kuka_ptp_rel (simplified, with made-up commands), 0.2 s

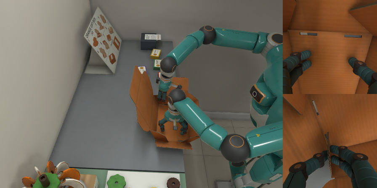R joints 102 38 -83 71 91 -88 -17, 570 -108 65, 3 -14 -99, 33 94 -12, 0, tips 0 -8 145, 12 6 146, -12 7 146. L joints 86 39 -65 82 -97 87 56, 524 70 19, -2 -8 -100, 100 -6 -1, 75, tips 0 47 145, 12 -45 146, -12 -46 147. Torso joints 461. Base. Camera 639 808 920, 4 -74 -67, -100 -5 0

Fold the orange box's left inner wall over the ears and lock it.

R: PTP_REL {A1 -0.28, A2 -0.31, A3 -0.07, A4 -0.50, A5 -0.21, A6 0.25, A7 -0.23}
R: SET_thumb({thumb_x 0.0, thumb_y 9.1, thumb_z -9.0})
R: SET_index({index_x 0.0, index_y -8.0, index_z -6.0})
R: SET_middle({middle_x 0.0, middle_y -8.2, middle_z -6.0})
L: PTP_REL {A1 0.02, A2 -0.04, A3 -0.01, A4 -0.11, A5 0.01, A6 0.00, A7 -0.06}
L: GRIP(73.9)
